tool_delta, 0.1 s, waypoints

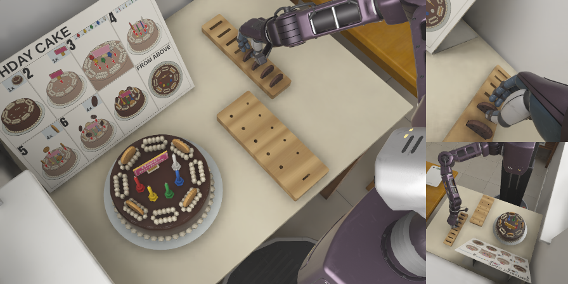R 83 944 652, -1 100 1, -65 -2 76, 14, tips 13 26 105, 20 53 106, 6 52 106, -8 34 55, -18 33 50. Base. Camera 991, -1 92 40, 100 1 0

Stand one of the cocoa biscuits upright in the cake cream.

R501500504499500500501t500500500i500500500m500501500r500500499l500500500 B500500500
